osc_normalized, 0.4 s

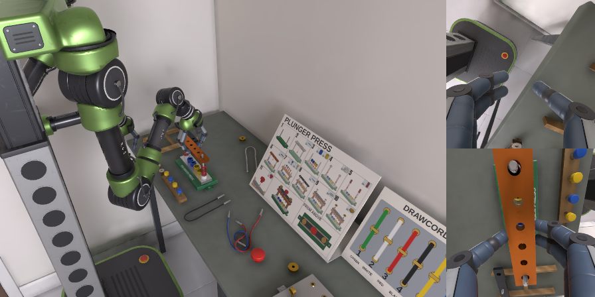R 405 -12 905, -2 0 -100, -100 0 2, 30, tips 0 -23 144, 12 24 146, -12 24 146. L 218 249 810, 0 0 -100, 91 41 0, 33, tips 0 26 146, 12 -25 146, -12 -25 146. Base. Camera -43 -1072 1679, 39 72 -57, 87 -50 -4

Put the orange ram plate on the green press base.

[0.002, -0.003, -0.129, 0.000, 0.000, 0.000, 0.76, 0.000, 0.000, 0.000, 0.000, -0.007, 0.000, 0.000, 0.000, 0.000, 0.000, 0.000, 0.000, 0.000, 0.000, 0.000, 0.48, 0.000, 0.000, 0.000, 0.000, 0.000, 0.000, 0.000, 0.000, 0.000, 0.000, 0.000, 0.000]
